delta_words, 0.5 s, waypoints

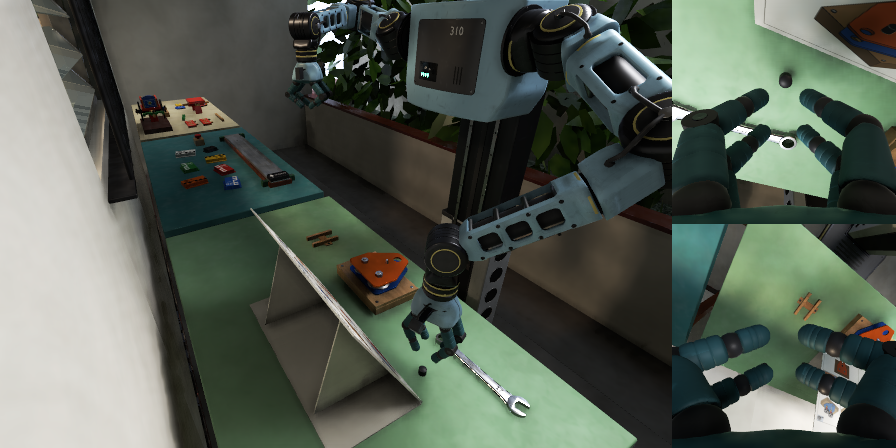R -85 238 1092, 0 100 -1, 89 -1 -46, 19, tips 19 -17 109, 19 18 109, -19 17 109, -19 -17 109. L 170 547 471, -1 100 0, -76 0 64, 25, tips 19 21 131, 19 -20 131, -19 -20 131, -19 20 131. Base. Camera 620, -1 50 86, 100 2 0

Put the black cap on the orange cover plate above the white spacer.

R left 9 up 1 away 82 tipaway 0 open 1t500500500i500500500m500500500r500500499 L left 1 near 1 open 1t500500500i500500500m500500500r500500500 B500500500
